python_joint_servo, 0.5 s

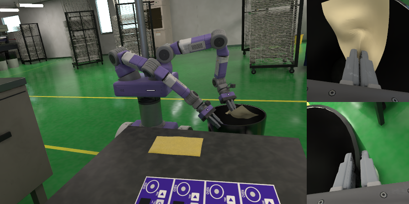R joints -60 114 26 51 37 -19 124, 177 506 488, 17 72 -67, 87 -42 -23, 15. L joints 96 54 -18 113 116 65 4, 18 577 512, 55 46 -70, 64 -77 0, 6. Torso joints 17. Camera 1396 664 1080, -86 -39 -33, -37 92 -11
right.servo_j([-1.040, 1.990, 0.453, 0.899, 0.643, -0.329, 2.171])
right.gripper.move(0.015)
left.servo_j([1.670, 0.941, -0.308, 1.978, 2.026, 1.134, 0.067])
left.gripper.move(0.006)
torso.move(0.017)

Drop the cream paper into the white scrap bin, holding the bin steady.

right.servo_j([-1.031, 1.996, 0.456, 0.897, 0.629, -0.318, 2.173])
right.gripper.move(0.013)
left.servo_j([1.666, 0.931, -0.311, 1.982, 2.020, 1.125, 0.076])
left.gripper.move(0.046)
